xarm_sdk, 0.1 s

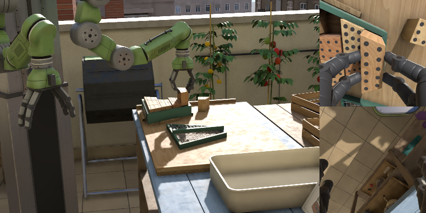R 397 -230 229, 0 0 -100, 0 100 0, 126, tips 18 -74 147, 18 74 147, -18 74 147, -18 -74 147. L 185 570 131, 0 0 -100, 59 81 0, 29, tips 18 22 146, 18 -23 146, -18 -23 146, -18 22 146. Base. Camera 1564 -885 613, -70 66 -27, 69 72 -3
right.set_servo_cartesian([396.7, -230.0, 229.4, -179.9, -0.1, -180.0])
right.set_gripper_position(850)
right.move_thumb(18.4, -73.8, 146.7)
right.move_index(18.4, 73.6, 146.7)
right.move_middle(-18.4, 73.6, 146.7)
right.move_ring(-18.4, -73.6, 146.7)
left.set_servo_cartesian([184.8, 570.1, 130.6, -179.9, 0.0, 143.8])
left.set_gripper_position(196)
left.move_thumb(18.5, 21.9, 145.9)
left.move_index(18.4, -23.2, 146.1)
left.move_middle(-18.4, -23.5, 145.9)
left.move_ring(-18.4, 21.7, 146.0)
base.move(0.0, 0.0, 0.0)

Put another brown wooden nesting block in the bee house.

right.set_servo_cartesian([396.8, -230.0, 229.4, -179.9, -0.1, -180.0])
left.set_servo_cartesian([184.7, 570.6, 116.9, -179.9, 0.0, 143.8])
left.set_gripper_position(97)
left.move_thumb(18.5, 5.4, 139.6)
left.move_index(18.4, 1.6, 135.8)
left.move_middle(-18.4, 0.2, 136.4)
left.move_ring(-18.4, -1.9, 135.9)
base.move(-0.1, 0.1, 0.0)
